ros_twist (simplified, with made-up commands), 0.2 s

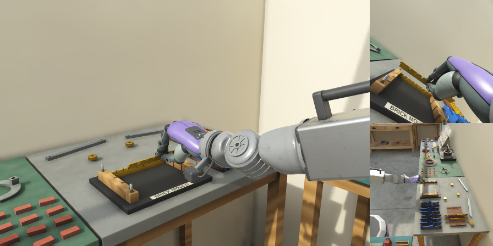R 798 232 81, 70 11 -71, 70 12 70, 0, tips 15 46 120, 24 57 122, 6 57 123, -8 29 64, -17 31 56. Base. Camera 218 519 337, 83 -49 -27, -51 -86 -1

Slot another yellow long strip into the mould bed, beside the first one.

twist: {linear: {x: 0.007, y: 0.000, z: 0.000}, angular: {x: -0.01, y: 0.07, z: -0.02}}
gripper: {position: 0.000}
thumb: {thumb_x: 0.000, thumb_y: 0.000, thumb_z: 0.000}
index: {index_x: 0.000, index_y: 0.000, index_z: 0.000}
middle: {middle_x: 0.000, middle_y: 0.000, middle_z: 0.000}
ring: {ring_x: 0.000, ring_y: 0.000, ring_z: 0.000}
little: {little_x: 0.000, little_y: 0.000, little_z: 0.000}
cmd_vel: {linear: {x: 0.000, y: 0.000}, angular: {z: 0.00}}
